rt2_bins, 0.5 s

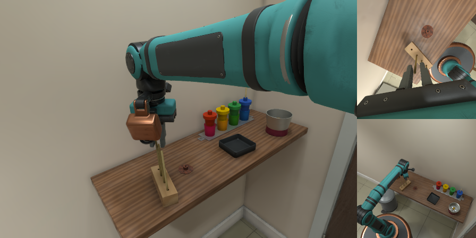R 524 -62 153, 0 0 -100, -77 -64 0, 19. Base. Camera 93 217 458, 69 -58 -42, -66 -75 -6

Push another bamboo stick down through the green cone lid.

0 128 128 139 128 128 128 255 128 128 128
